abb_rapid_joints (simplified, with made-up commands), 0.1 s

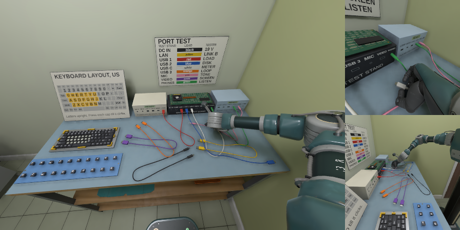R joints 88 53 -118 100 -146 65 -37, 608 -284 -4, 37 18 -91, 45 -89 0, 11, tips 17 29 106, 18 65 108, 6 43 74, -10 41 66, -21 39 60. Torso joints 661. Base. Head -4 45. Camera 134 -10 565, 70 -5 -71, -7 -100 0
MoveAbsJ [88.2,53.2,-118.1,100.0,-145.6,65.5,-36.6], v10, fine, tool0;
g_MoveTo 10.6;
Set_thumb [17.1,28.5,106.0];
Set_index [17.7,65.2,107.7];
Set_middle [5.9,43.1,74.4];
Set_ring [-9.7,40.5,65.8];
Set_little [-21.4,38.8,59.8];
Set_torso [661.4];
Set_base [0.0,0.0,0.0];
Set_head [-4.0,45.0];

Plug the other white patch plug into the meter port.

MoveAbsJ [88.0,53.1,-118.1,99.9,-145.6,65.5,-36.4], v20, fine, tool0;
g_MoveTo 10.3;
Set_thumb [17.9,28.5,106.1];
Set_index [17.6,64.4,107.0];
Set_middle [5.7,43.2,73.7];
Set_ring [-9.7,40.1,65.2];
Set_little [-21.4,38.8,59.7];
